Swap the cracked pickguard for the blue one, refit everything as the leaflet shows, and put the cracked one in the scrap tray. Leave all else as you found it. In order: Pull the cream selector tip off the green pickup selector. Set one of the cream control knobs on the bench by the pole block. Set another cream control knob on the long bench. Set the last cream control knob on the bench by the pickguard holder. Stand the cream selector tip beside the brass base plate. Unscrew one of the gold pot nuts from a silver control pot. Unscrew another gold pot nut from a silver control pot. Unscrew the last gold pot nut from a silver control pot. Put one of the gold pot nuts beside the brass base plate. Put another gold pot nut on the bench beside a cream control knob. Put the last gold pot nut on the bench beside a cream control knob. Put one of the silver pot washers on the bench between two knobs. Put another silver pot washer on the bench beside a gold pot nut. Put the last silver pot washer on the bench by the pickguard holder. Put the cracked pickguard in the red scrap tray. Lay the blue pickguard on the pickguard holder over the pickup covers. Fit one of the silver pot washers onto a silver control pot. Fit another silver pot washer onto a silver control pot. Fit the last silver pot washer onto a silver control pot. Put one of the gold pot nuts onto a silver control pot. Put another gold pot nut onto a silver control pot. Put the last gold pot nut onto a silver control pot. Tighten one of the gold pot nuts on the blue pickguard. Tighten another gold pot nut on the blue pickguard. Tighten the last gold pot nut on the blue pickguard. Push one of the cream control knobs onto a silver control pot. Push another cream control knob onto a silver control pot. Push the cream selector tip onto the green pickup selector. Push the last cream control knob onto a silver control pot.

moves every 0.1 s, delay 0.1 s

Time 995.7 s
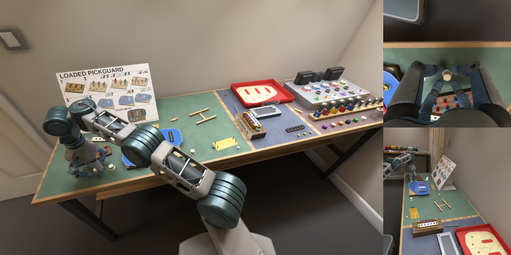C544 R407644346500600500414500551033t500474657i526500657m500526657r474500658e471588329 E497544

hold
hold
R500500500
Rt500504500i496500500m500495500r505500500
hold
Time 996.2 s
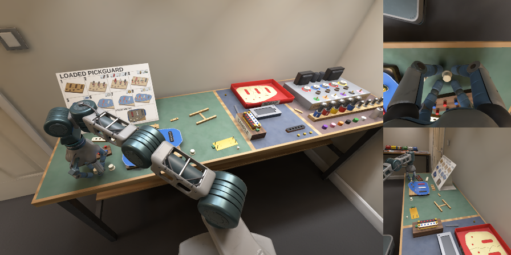C544 R407645346500600500414500551033t500474657i526500657m500526657r474500658e471588329 E497544

Rt500504500i496500500m500495500r505500500
Rt500504500i496500500m500495500r505500500
Rt500504500i496500500m500495500r505500500
Rt500504500i496500500m500495500r505500500
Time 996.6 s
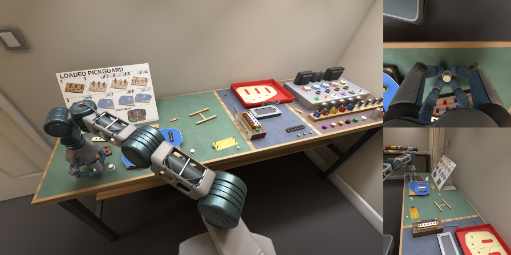C544 R407645346500600500414500551022t500479657i521500657m500520657r480500658e471588329 E497544

Rt500504500i496500500m500495500r505500500
Rt500502500i496500500m500497500r506500500
Rt500504498i493500497m500492496r508500496
Rt500515491i477500486m500476485r524500485
Rt500524484i464500473m500463472r537500472
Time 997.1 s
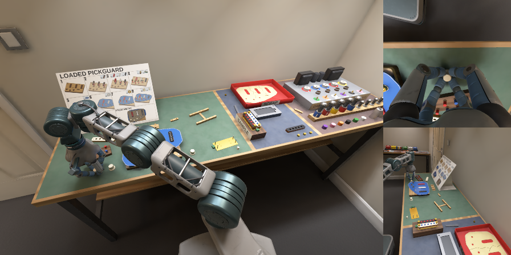C544 R407645346500600500414500551015t500482657i518500658m500516658r484500658e471588329 E497544

Rt500527482i461500469m500461469r539500468
Rt500525484i462500471
Rt500522487i465500475m500464473r536500473
Rt500517491i472500482m500471480r529500480
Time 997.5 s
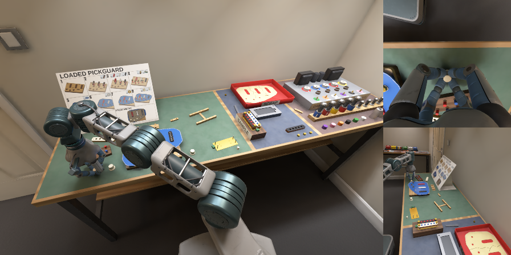C544 R407645346500600500414500551011t500484655i516500656m500515657r486500657e471588329 E497544

Ri473500483m500472481r528500481
Rt500517491
R501498500
R502491501
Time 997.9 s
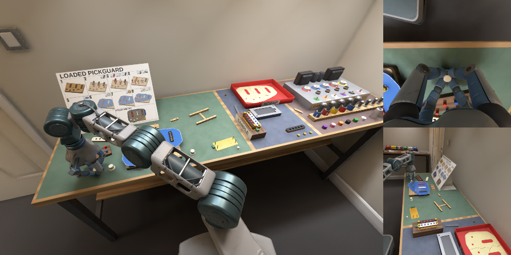C544 R407645346500600500414500551012t500484656i516500656m500515657r485500657e472588329 E497544

R505485502
R516484507
R529486514
R539486520t500518489i471500480m500470479r530500479
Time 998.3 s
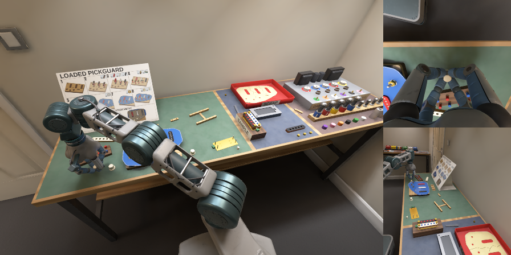C544 R412639348500600500414500551012t500484656i516500656m500515657r485500657e478582331 E497544

R543487520500499500500t500521488i467500477m500466476r534500475e532487515
R543488520t500523485i464500473m500463471r537500471
R542489520t500524484i462500471m500461469r538500469
R536489517
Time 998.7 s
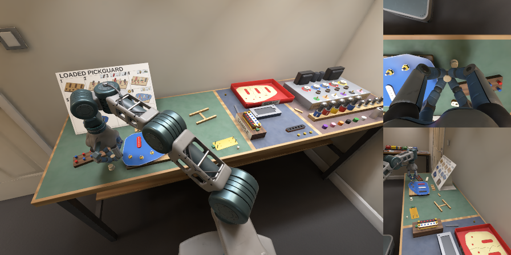C544 R430633357499600501414499551012t500484656i516500656m500515657r486500657e492577336 E497544

R528492513t500524485
R515496507
R506499502t500519489i468500478m500467476r532500476
Rt500516491i473500482m500471481r528500481
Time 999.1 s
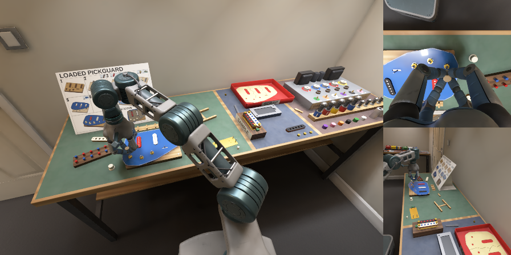C544 R439630361500600500414499551011t500484655i516500656m500515657r486500657e498574338 E497544

hold
hold
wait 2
R500500499
R500502497
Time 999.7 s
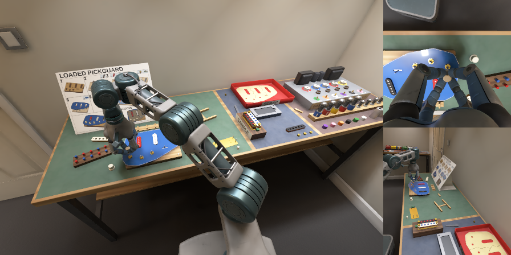C544 R440630361500600500414500551012t500484656i516500656m500515657r485500657e498574338 E497544

R500503496
R500503496
R500503497
R501504498
